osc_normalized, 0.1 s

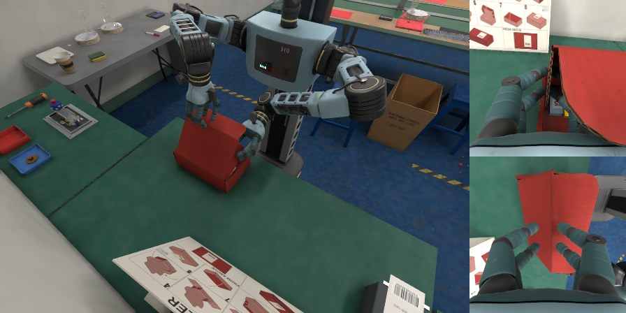R 522 -32 1023, 3 -1 -100, -100 -2 -3, 26, tips 19 -21 131, 19 22 131, -19 21 131, -19 -22 131. L 517 98 927, 94 4 -34, 7 -100 6, 1, tips 19 10 131, 19 -7 131, -19 -9 131, -19 8 131. Base. Camera 893 361 1489, -50 -37 -78, -58 81 -1

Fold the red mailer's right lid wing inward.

[-0.011, 0.004, -0.008, 0.000, 0.000, 0.000, 0.67, 0.000, -0.038, 0.013, 0.000, 0.057, 0.019, 0.000, 0.057, 0.019, 0.000, -0.057, 0.019, -0.031, -0.005, 0.006, 0.000, 0.000, 0.000, 0.61, 0.000, 0.072, 0.002, 0.000, -0.080, 0.001, 0.000, -0.074, -0.004, 0.000, 0.066, 0.000, 0.000, 0.000, 0.000]
